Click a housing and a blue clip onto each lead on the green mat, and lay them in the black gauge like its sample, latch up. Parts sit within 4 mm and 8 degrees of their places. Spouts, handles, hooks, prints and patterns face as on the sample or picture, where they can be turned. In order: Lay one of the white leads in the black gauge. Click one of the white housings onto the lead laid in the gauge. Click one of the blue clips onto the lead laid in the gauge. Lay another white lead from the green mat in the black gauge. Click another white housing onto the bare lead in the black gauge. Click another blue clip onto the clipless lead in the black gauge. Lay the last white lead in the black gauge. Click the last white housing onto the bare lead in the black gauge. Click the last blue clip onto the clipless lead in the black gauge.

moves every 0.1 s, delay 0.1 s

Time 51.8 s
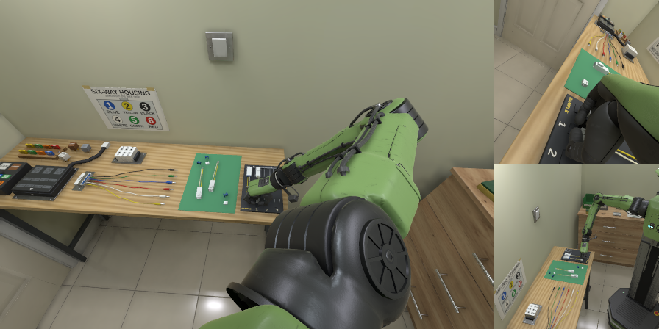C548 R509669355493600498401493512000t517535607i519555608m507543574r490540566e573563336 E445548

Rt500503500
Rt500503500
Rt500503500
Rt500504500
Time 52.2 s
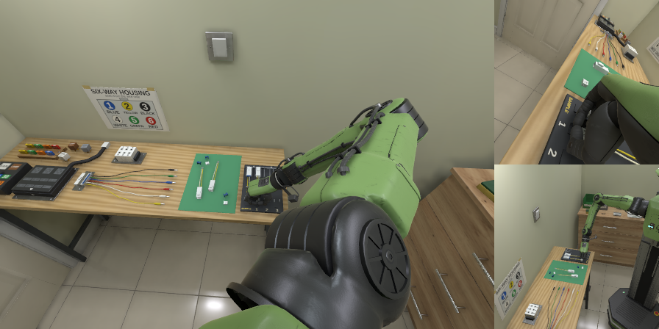C548 R509669355493600498401493512000t517538607i519552608m507543574r490540566e573563336 E445548

Rt500505500
Rt500501499i500498499
Rt500502498i500496498m500500498r500500498
Rm500500497r500500497
Rm500500497r500500497
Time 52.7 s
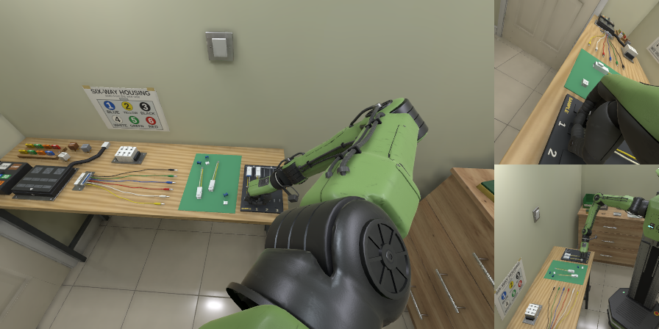C548 R509669355493600498401493512000t517540606i519551608m507543572r490540564e573563336 E445548

R500501502502501500500m500500497r500500497
R500503505504502501500r500501498
R500502506504503501500
R501501506503502501500m500500499r500501499
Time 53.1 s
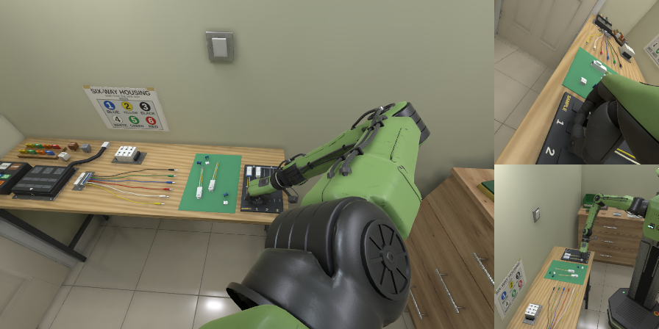C548 R509669357492600502401492515000t517540606i519551608m507543569r490541561e575565334 E445548

R501500506t501506497i501495497
R500501505501501501500t502513492i503488492
R500501505t503520486i504483486m500501498r500500498
R501501505501501500500m500500497r500501497
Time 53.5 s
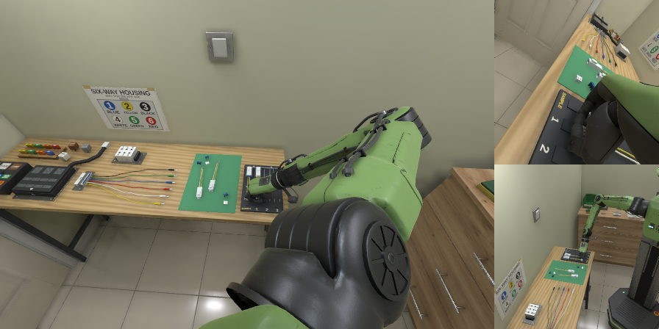C547 R509669359491600504402490516000t518540606i519550607m507544568r490541560e576567334 E445548

R501501506502501500500i504483487m500500497
R501501507m500500497r500501498
R501501507499503501500r500501498
R501502507497505501500m500501498
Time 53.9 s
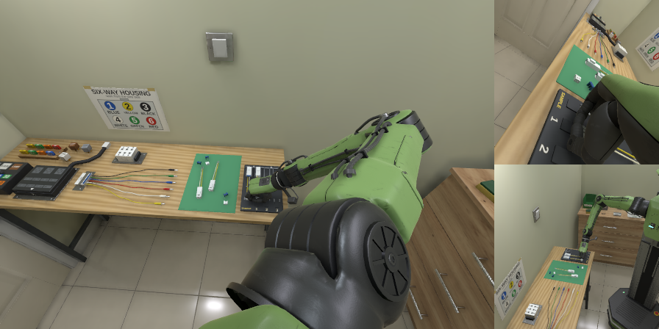C547 R509670360490599505402490517000t519540606i520550607m507544564r490543557e576568333 E445548

R502502507496506501500
R503501507496505500500
R503501506497503500500
hold
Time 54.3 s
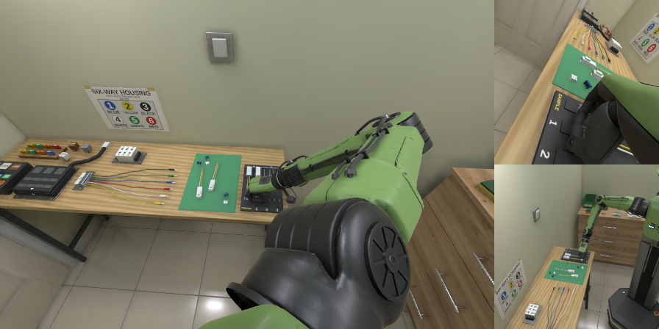C547 R509669360489599500404489524000t519540606i520550607m507545563r490543556e577568333 E445548

R503501506
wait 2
R503501503499500499500
R502500500497499498500
R502499498496498499500
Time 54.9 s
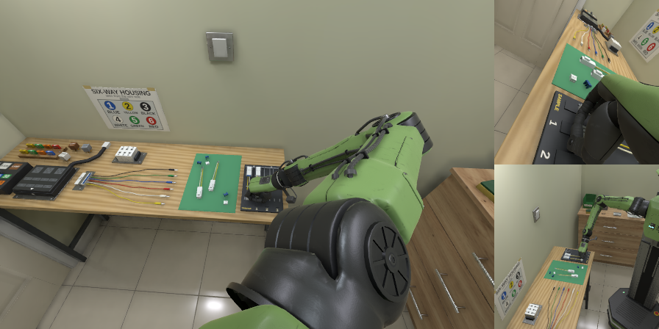C547 R509669359489599499404490525000t518540606i520550607m507545563r490543556e576567334 E445548

R501498497496498499500
hold
R500498498499499500500t502518488i503485488
Rt502515490i503487490m500500499r500500499
